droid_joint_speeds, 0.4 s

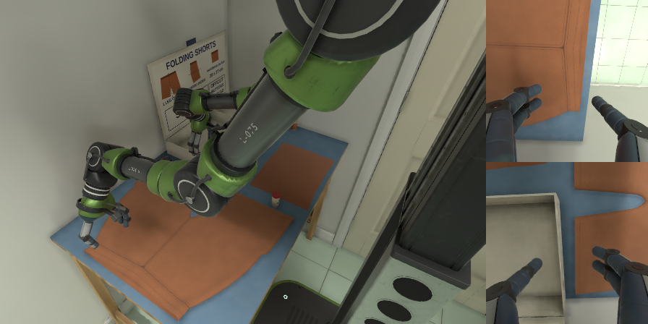R joints -12 28 49 -39 -86 -75, 609 -178 143, -1 0 -100, -6 100 0, 75, tips 0 -46 146, 12 45 147, -12 45 147. L joints -2 23 56 -41 -81 -84, 595 277 136, -1 0 -100, 6 100 0, 75, tips 0 47 146, 12 -46 147, -12 -46 147. Torso joints 833. Base. Camera 29 505 822, 38 -66 -65, -85 -52 2

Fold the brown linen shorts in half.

[-0.05, -0.04, 0.08, -0.04, 0.36, -0.50, 0.41, 0.000, 0.000, 0.000, 0.000, 0.000, 0.000, 0.000, 0.000, 0.000, 0.01, -0.11, 0.17, 0.04, 0.38, -0.59, 0.40, 0.000, 0.000, 0.000, 0.000, 0.000, 0.000, 0.000, 0.000, 0.000, 0.000, 0.000, 0.000, 0.000]
